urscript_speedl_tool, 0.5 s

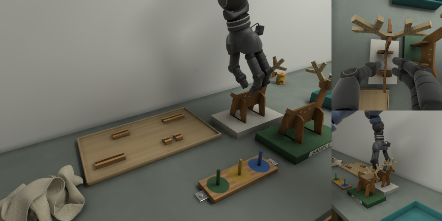R 247 257 643, 29 96 5, 43 -8 -90, 26, tips 0 -25 176, 15 24 178, -15 23 178. Base. Camera 392, -3 46 89, 100 7 0

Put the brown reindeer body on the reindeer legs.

speedl(in_tool([0.021, 0.015, -0.185, 0.00, 0.00, 0.00]), a=5)
rq_move(109)
set_thumb([0.000, -0.066, 0.000])
set_index([0.000, 0.066, 0.000])
set_middle([0.000, 0.067, 0.000])
set_base([0.000, 0.000, 0.000])
